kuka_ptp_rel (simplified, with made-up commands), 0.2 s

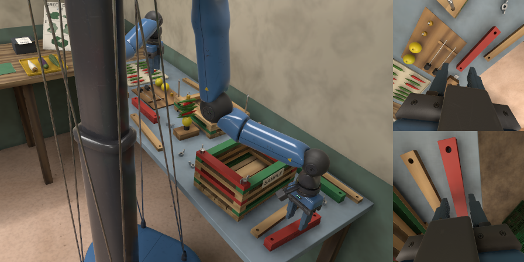R joints 96 2 84 0 -85 -65, 39 -576 63, 0 0 -100, -52 -86 0, 42. L joints 0 11 97 0 -108 -89, 500 216 202, 0 0 -100, -100 -1 0, 42. Torso joints 845. Base. Camera -771 -566 843, 77 33 -55, 43 -90 7

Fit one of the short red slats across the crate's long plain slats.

R: PTP_REL {A1 -0.02, A2 0.17, A3 -1.16, A4 0.01, A5 0.98, A6 0.02}
